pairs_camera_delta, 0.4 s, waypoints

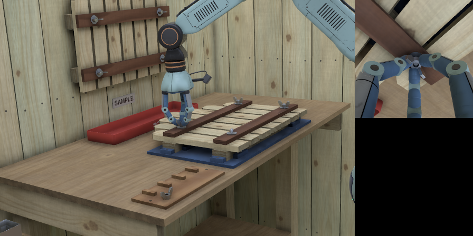R 9 7 1556, 9 97 24, -36 26 -90, 10, tips 0 -11 147, 14 9 147, -10 7 146. Base. Camera 467, -6 -97 -24

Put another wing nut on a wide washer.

position x=+1 y=+1 z=+0 grip=+9 thumb thumb_x=+0 thumb_y=-6 thumb_z=+0 index index_x=+5 index_y=+2 index_z=+1 middle middle_x=-5 middle_y=+3 middle_z=+1 | base forward=+0 left=+0 turn_left=+0.0
